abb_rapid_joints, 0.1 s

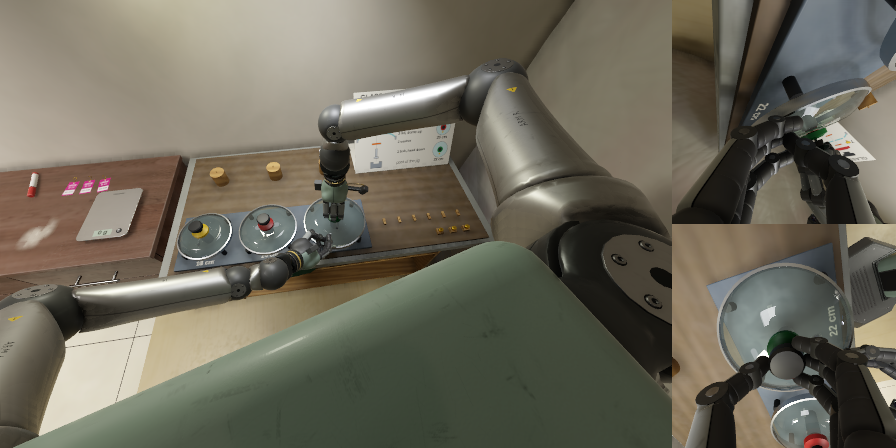R joints 88 36 -107 100 -72 -5 0, 506 -183 121, 1 1 -100, -89 45 -1, 35, tips 0 -24 144, 23 18 145, 0 29 147, -23 16 145. L joints 59 28 -114 110 9 -33 -58, 427 -115 79, 41 -71 -57, 89 18 42, 0, tips 0 7 140, 23 10 139, 0 -4 146, -23 7 142. Torso joints 823. Base. Camera 114 -25 736, 47 -20 -86, -38 -92 0
T_ROB_R: MoveAbsJ [87.6,36.4,-106.6,100.3,-72.0,-5.5,-0.1], vmax, fine, tool0;
T_ROB_R: g_MoveTo 35.3;
T_ROB_R: Set_thumb [0.0,-24.0,144.2];
T_ROB_R: Set_index [23.0,17.7,144.8];
T_ROB_R: Set_middle [0.0,29.0,146.6];
T_ROB_R: Set_ring [-23.0,16.4,144.8];
T_ROB_L: MoveAbsJ [58.6,28.4,-114.3,109.6,9.1,-33.2,-57.7], vmax, fine, tool0;
T_ROB_L: g_MoveTo 0.0;
T_ROB_L: Set_thumb [0.0,7.5,140.4];
T_ROB_L: Set_index [23.0,10.4,139.2];
T_ROB_L: Set_middle [0.0,-4.1,146.1];
T_ROB_L: Set_ring [-23.0,7.4,141.9];
Set_torso [822.6];
Set_base [0.0,0.0,0.0];

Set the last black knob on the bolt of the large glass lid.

T_ROB_R: MoveAbsJ [87.0,36.5,-105.7,99.8,-72.9,-5.9,26.0], vmax, fine, tool0;
T_ROB_R: g_MoveTo 20.7;
T_ROB_R: Set_thumb [0.0,-5.1,137.6];
T_ROB_R: Set_index [23.0,10.8,142.6];
T_ROB_R: Set_middle [0.0,6.9,140.1];
T_ROB_R: Set_ring [-23.0,14.2,144.5];
T_ROB_L: MoveAbsJ [58.6,28.1,-114.2,108.9,8.7,-32.7,-57.3], vmax, fine, tool0;
T_ROB_L: g_MoveTo 0.8;
T_ROB_L: Set_thumb [0.0,15.5,142.4];
T_ROB_L: Set_index [23.0,-1.6,146.2];
T_ROB_L: Set_middle [0.0,-5.1,147.1];
T_ROB_L: Set_ring [-23.0,-1.6,145.9];
Set_torso [821.1];
Set_base [0.2,0.1,0.0];
